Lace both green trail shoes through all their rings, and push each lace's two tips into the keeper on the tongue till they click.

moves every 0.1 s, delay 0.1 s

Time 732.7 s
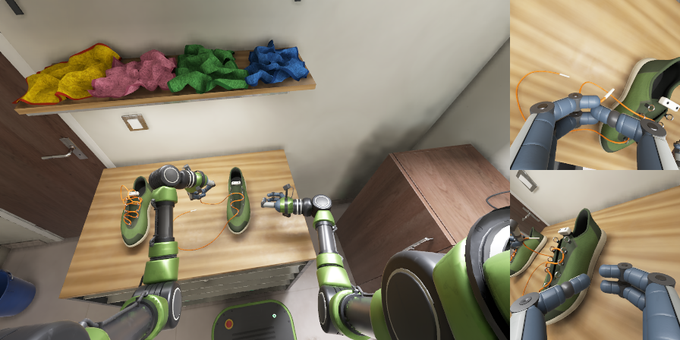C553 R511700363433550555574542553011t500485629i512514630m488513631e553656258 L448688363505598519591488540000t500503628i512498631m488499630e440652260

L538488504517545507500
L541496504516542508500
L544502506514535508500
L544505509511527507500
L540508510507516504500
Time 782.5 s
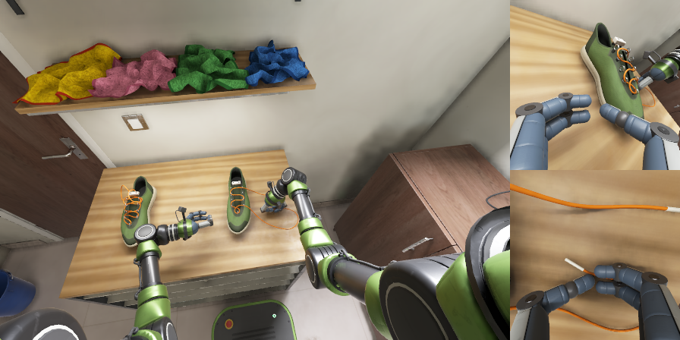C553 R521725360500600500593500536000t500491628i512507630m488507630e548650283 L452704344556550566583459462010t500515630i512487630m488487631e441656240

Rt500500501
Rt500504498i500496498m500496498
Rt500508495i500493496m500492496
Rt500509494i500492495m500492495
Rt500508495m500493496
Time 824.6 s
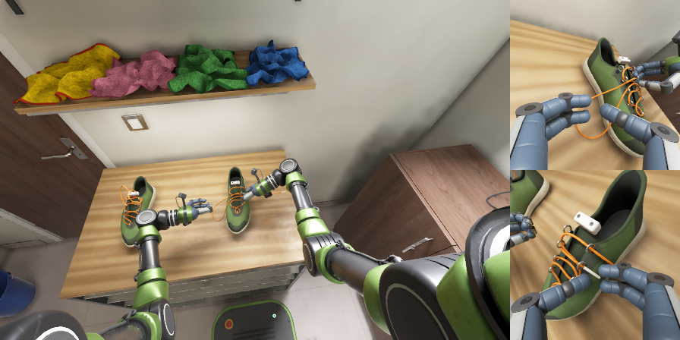C553 R490703368438577514558532575010t500486630i512513631m488513631e547647289 L450700356556550566583459462010t500515630i512487631m488487631e437655249

hold
hold
Rt500503500i500497500m500497500
Rt500505500i500495500m500495500
R500499498t500505500i500495500m500495500
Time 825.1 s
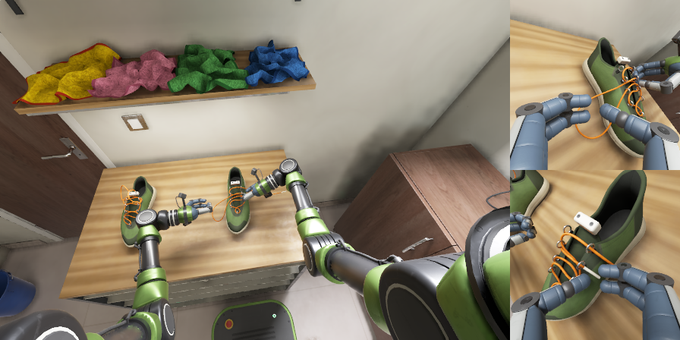C553 R490703368438577514558532575009t500486630i512512631m488513631e547647289 L450700356556550566583459462010t500515630i512487631m488487631e437655249

Rt500505500i500495500m500495500
Rt500505500i500495500m500495500
Rt500502499i500498499m500498499
Rt500505497i500496498m500496498
Rt500508494i500493496m500493496
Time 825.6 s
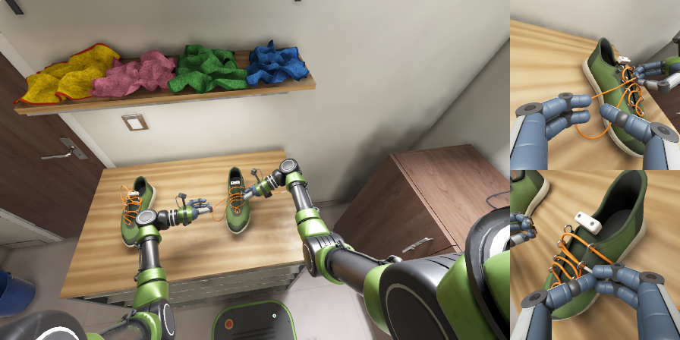C553 R490703368438577514558532575000t500493629i512505631m488506631e547648289 L450700356556550566583459462010t500515630i512487631m488487631e437655249

Rt500509494i500492496m500493496
hold
Rt500505497i500495497m500497498
Rt500502499i500497498m500499500
Rt500501500i500498499m500500501
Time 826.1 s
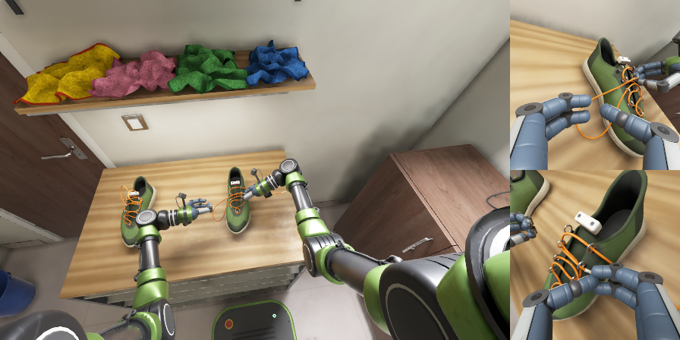C553 R490703368438577514558532575000t500496627i512504630m488503629e547648289 L450700356556550566583458462010t500515630i512487631m488487631e437655249

hold
R501499499
R504499499
R509498500
R516496499
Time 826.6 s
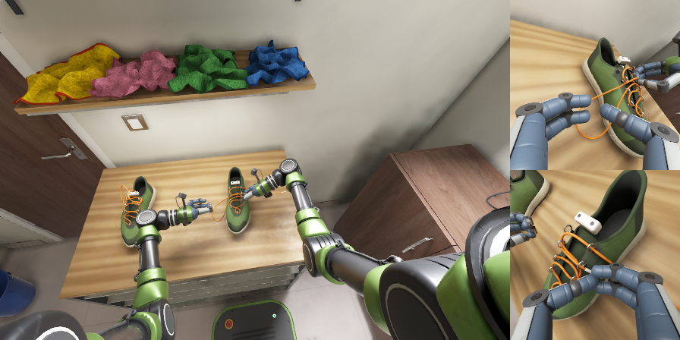C553 R490702368438577514558532575000t500496628i512504630m488504630e547648289 L450700356556550566583458462010t500515630i512487631m488487631e437655249

R523494498
R527493497
R527493496
R520495496
R512497497
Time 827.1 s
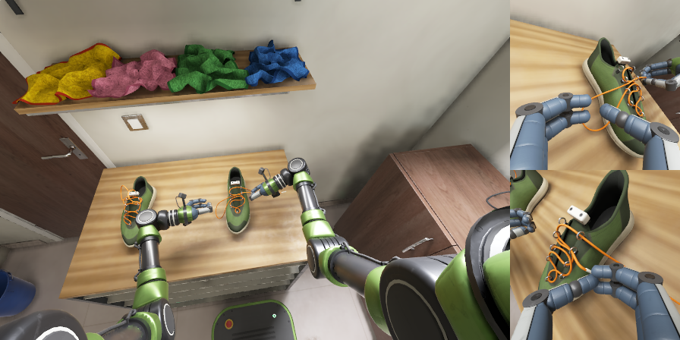C553 R498701367438577514558532575000t500496628i512504630m488504630e549648287 L450700356556550566583458462010t500515630i512487631m488487631e437655249

hold
hold
hold
hold
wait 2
R508500494500502497500
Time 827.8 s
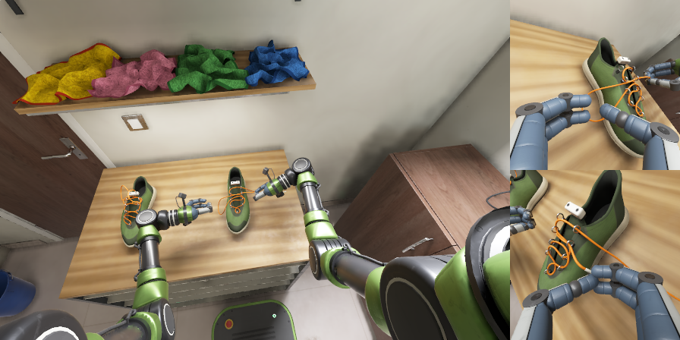C553 R501700367438577514558532575000t500496628i512504630m488504630e550649287 L450700356556550566583459462010t500515630i512487631m488487631e437655249

R519501488500504493500
R534503479499506488500
R547504471499508483500
R558506464499511480500
R566507460500513477500
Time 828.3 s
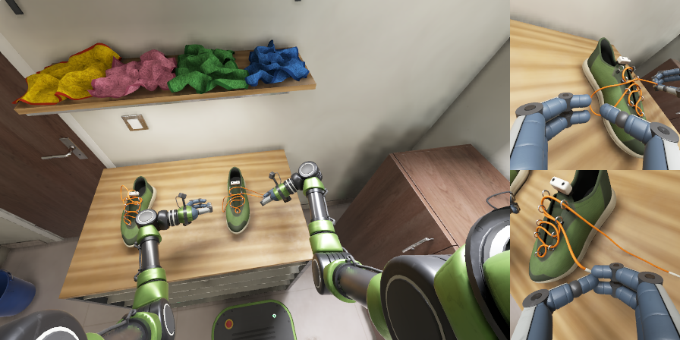C553 R513701360451585518567524571000t500496628i512504630m488504630e552652278 L450700356556550566583458462010t500515630i512487631m488487631e437655249

R570507458500514476500
R571507456501514475500
R571508456501514475500
R571508456502515475500
R568508459503514476500
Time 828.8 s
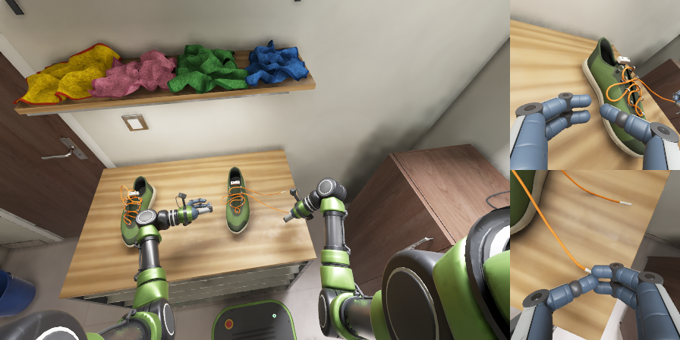C553 R542705344485596525583499556000t500496628i512504630m488504630e553656257 L450700357556550566583458462010t500515630i512487631m488487631e437655250

R563507462504513478500
R551506469504510482500
R538505476503507486500
R521504487501498491500
R506504497499489494500
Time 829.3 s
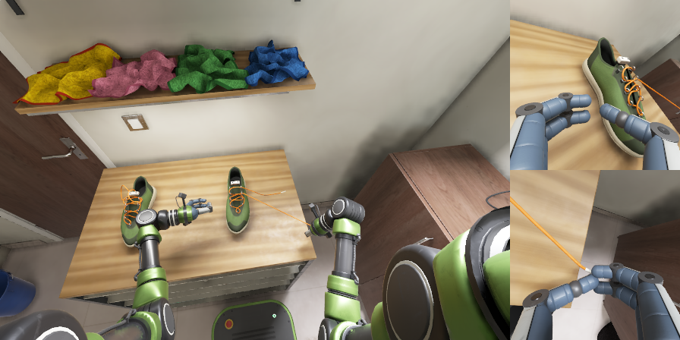C553 R564708331513595530587474542000t500496628i512504630m488504630e549655240 L450700357556550566583459462010t500515630i512487631m488487631e436655250

R494505505500476494500
R486506510502466492500
R480507512504458489500
R477507513504453486500
R476508514504450485500
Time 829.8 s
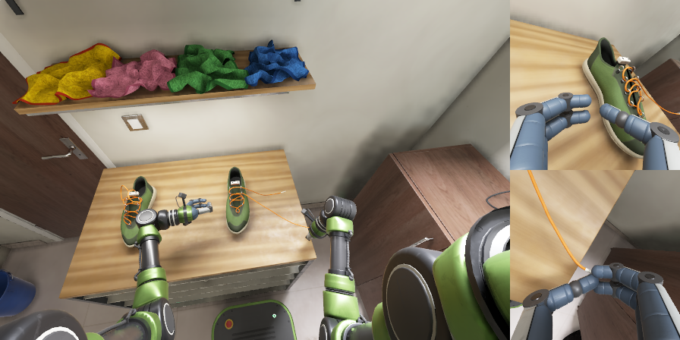C553 R560710334511592537560464571000t500496628i512504631m488504630e550655241 L450700357556550566583459462010t500515630i512487631m488487631e436655250

R475508515502449484500
R475508516500448484500
R475508516498449484500
R475508517496449484500
R474508518493450484500
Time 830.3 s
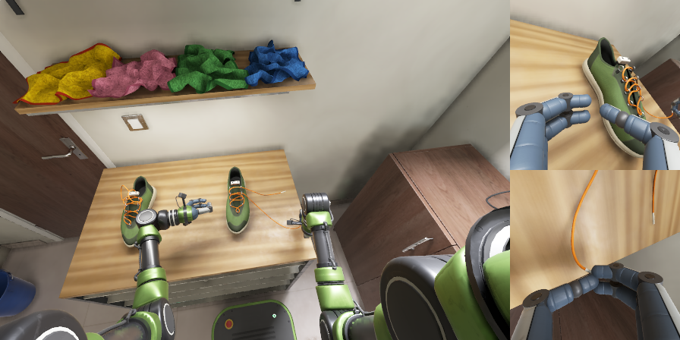C553 R550714341502590543491457590000t500496628i512504631m488504630e552656246 L450700357556550566583459462010t500515630i512487631m488487631e437655250

R473508520490450485500
R471508521488451485500
R470508524484453486500
R467507527482454487500
R461507534480456488500
